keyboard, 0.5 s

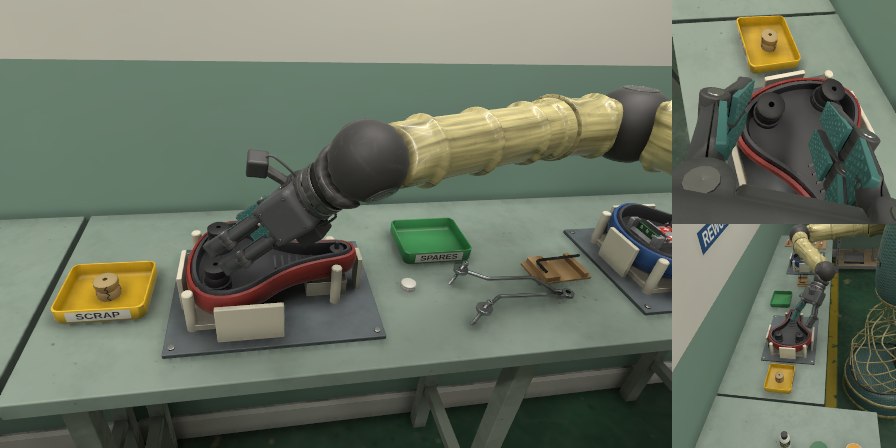R -111 370 498, -68 68 27, 38 1 93, 66. Camera 511, 3 56 83, 100 -5 0

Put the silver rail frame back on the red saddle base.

> d147 r8 w11 q12
